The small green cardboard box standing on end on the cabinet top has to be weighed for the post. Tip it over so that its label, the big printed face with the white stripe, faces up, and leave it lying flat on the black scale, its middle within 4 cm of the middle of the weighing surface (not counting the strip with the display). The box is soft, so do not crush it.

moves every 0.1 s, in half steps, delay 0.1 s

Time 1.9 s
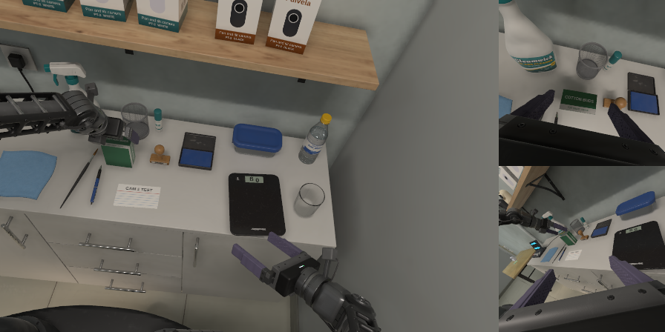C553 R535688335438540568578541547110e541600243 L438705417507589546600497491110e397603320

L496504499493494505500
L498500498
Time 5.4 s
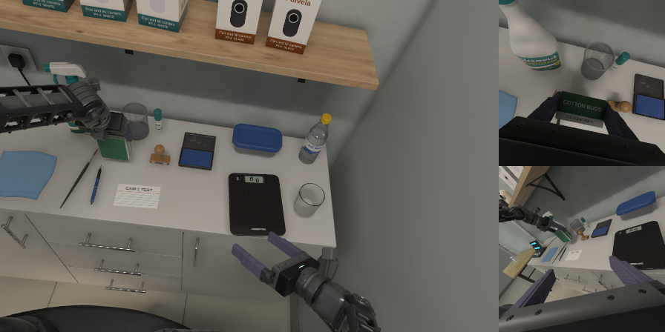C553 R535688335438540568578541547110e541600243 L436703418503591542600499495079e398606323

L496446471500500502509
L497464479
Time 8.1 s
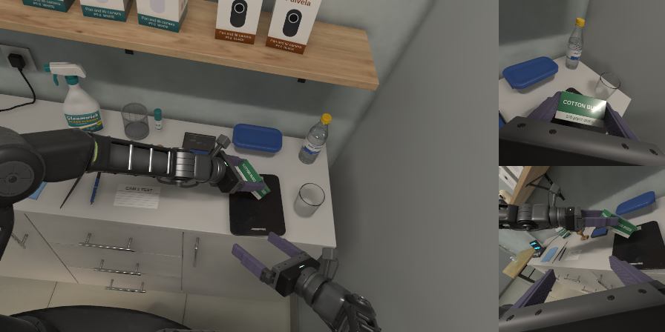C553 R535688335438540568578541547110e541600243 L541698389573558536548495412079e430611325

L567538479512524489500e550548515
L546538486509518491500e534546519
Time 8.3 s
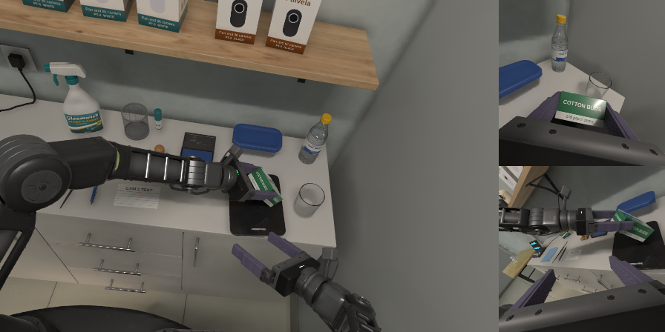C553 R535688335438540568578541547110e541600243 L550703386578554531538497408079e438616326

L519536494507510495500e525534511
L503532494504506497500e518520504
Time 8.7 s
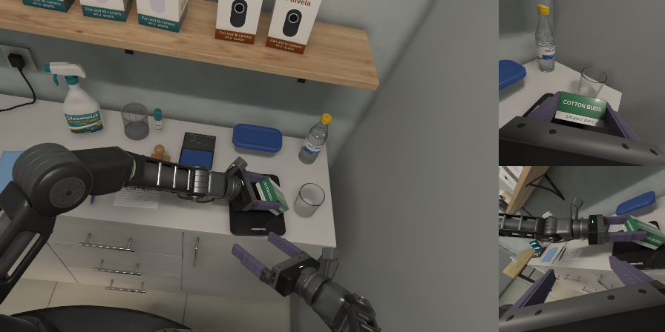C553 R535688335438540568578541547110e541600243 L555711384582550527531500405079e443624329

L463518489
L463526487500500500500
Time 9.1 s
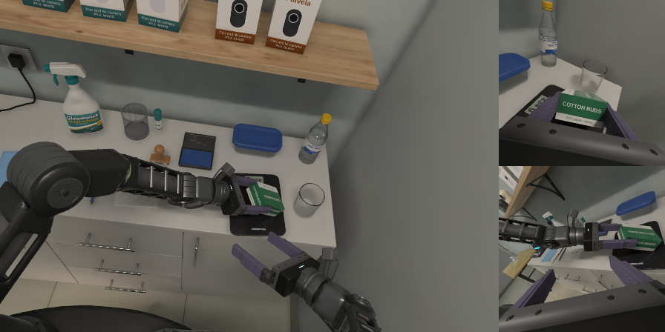C553 R535688335438540568578541547110e541600243 L548715382583548527531500405079e443622328

L475536491500500500500
L479534493500500500500
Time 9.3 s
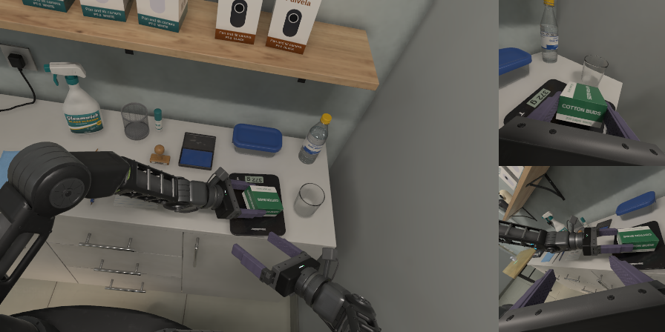C553 R535688335438540568578541547110e541600243 L545718381584547527531500405079e443623328

L485528494
L488522496500500500500
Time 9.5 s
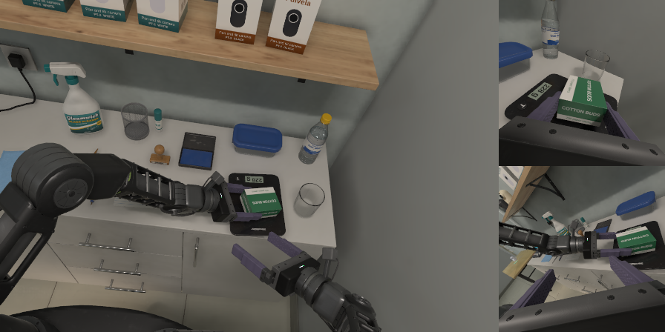C553 R535688335438540568578541547110e541600243 L543722380584547527531500405079e444624329

L492514497
L496504497500500500500
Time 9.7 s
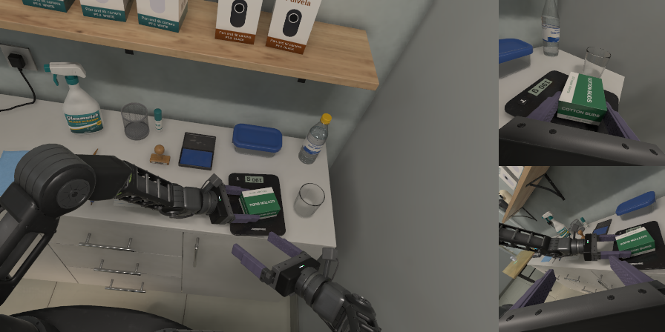C553 R535688335438540568578541547110e541600243 L542724380584547527531500405079e444625329

hold
hold
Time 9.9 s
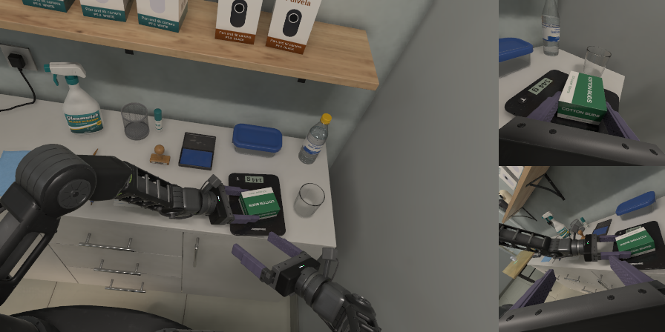C553 R535688335438540568578541547110e541600243 L542725380584547527531500405079e444626329

L498498500500500500517
hold
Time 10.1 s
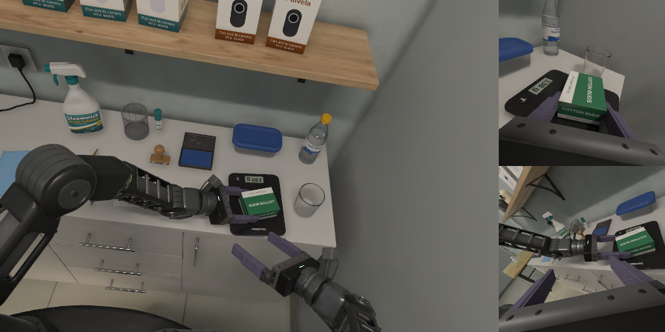C553 R535688335438540568578541547110e541600243 L542725380584547527531500405079e444626329

hold
L498498498
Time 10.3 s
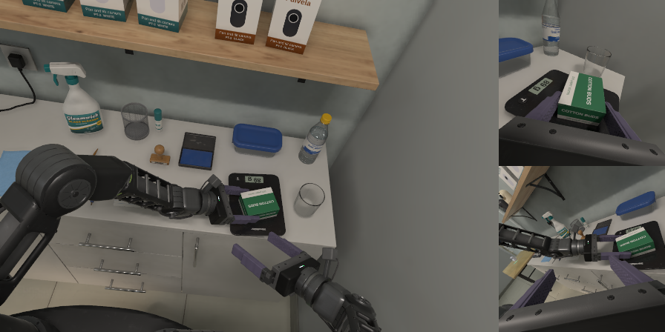C553 R535688335438540568578541547110e541600243 L542725380584547527531500405087e444626330

hold
hold
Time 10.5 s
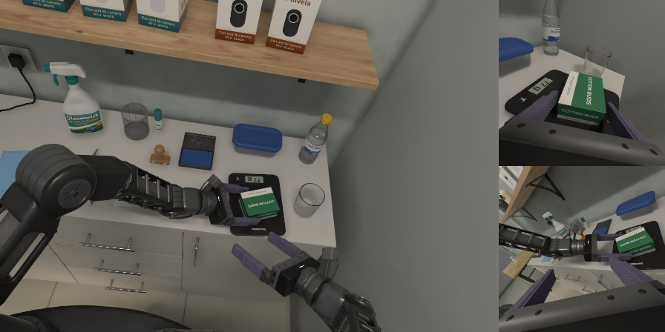C553 R535688335438540568578541547110e541600243 L542725380584547527531500405096e444626330

L492486497500500500514
L483466494
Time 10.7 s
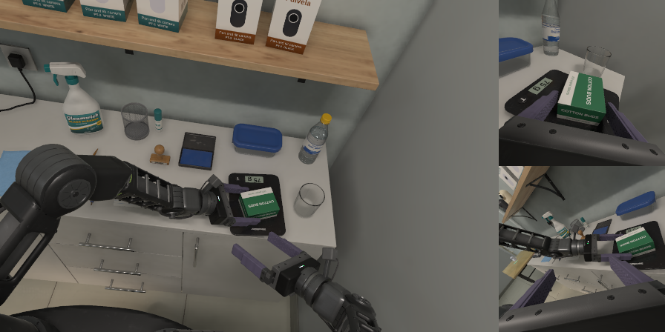C553 R535688335438540568578541547110e541600243 L542725380584547527531500405101e444626329

L471444488
L461426487
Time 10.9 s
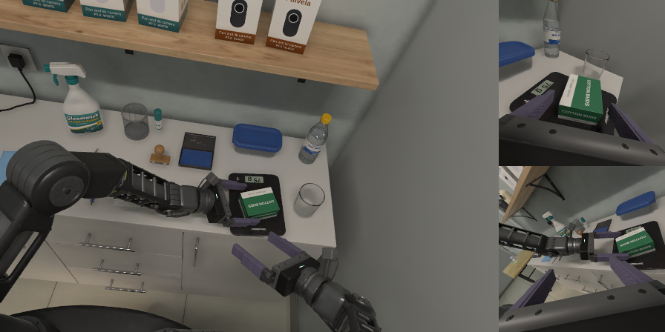C553 R535688335438540568578541547110e541600243 L539720379584547527531500405110e442623329

L456418484
L456418484
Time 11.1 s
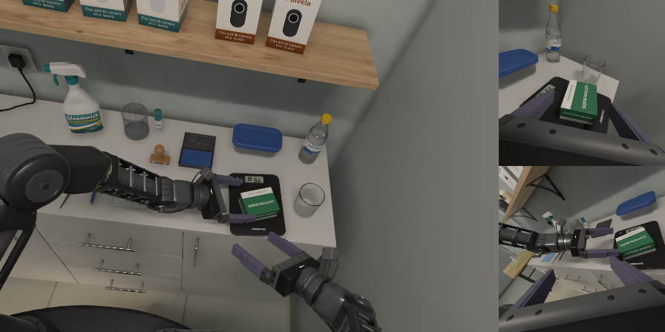C553 R535688335438540568578541547110e541600243 L535711378584547528531500405110e437616326

L459428486
L467442490
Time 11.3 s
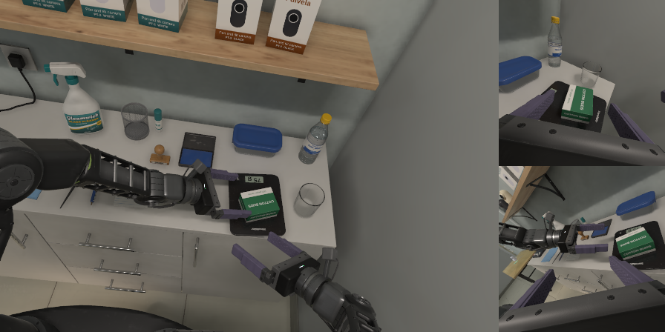C553 R535688335438540568578541547110e541600243 L530702376584547528531500405110e430609323

L479460491
L489482494
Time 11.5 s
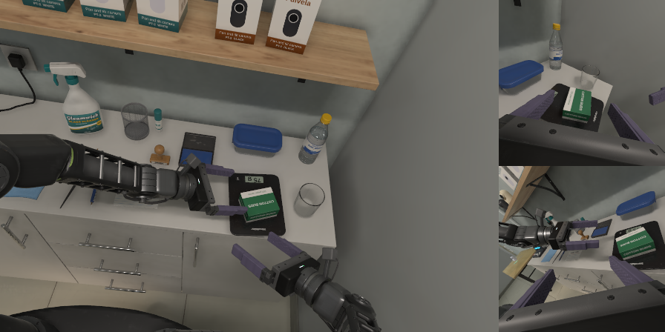C553 R535688335438540568578541547110e541600243 L527697375584547528531500405110e425605320

hold
hold
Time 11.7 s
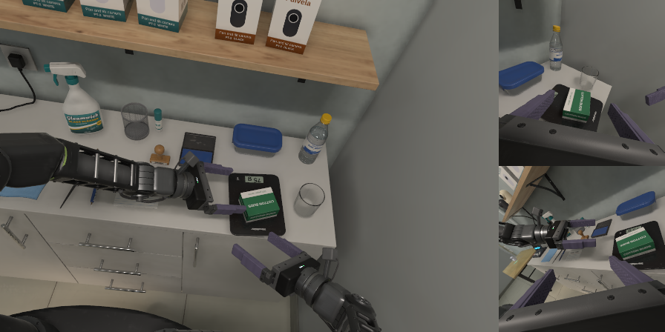C553 R535688335438540568578541547110e541600243 L526696375584547527531500405110e423604319

hold
hold
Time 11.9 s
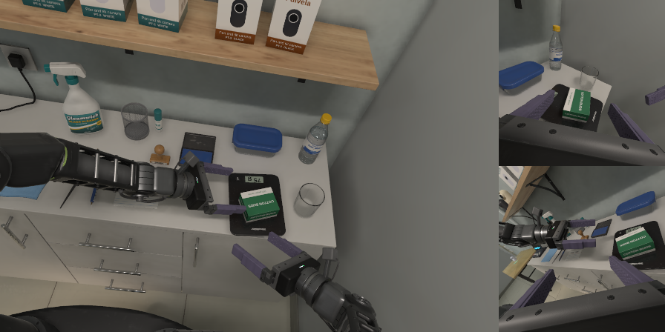C553 R535688335438540568578541547110e541600243 L526696375584547527531500405110e423604319

hold
hold
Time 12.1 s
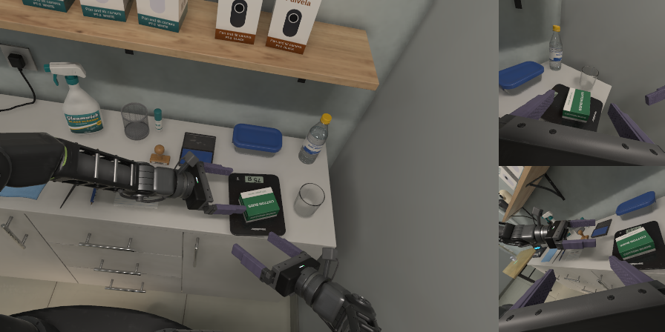C553 R535688335438540568578541547110e541600243 L526696375584547527531500405110e423604319

hold
hold
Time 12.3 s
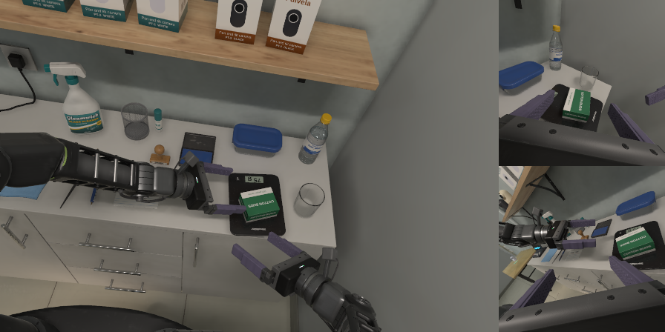C553 R535688335438540568578541547110e541600243 L526696375584547527531500405110e423604319

done
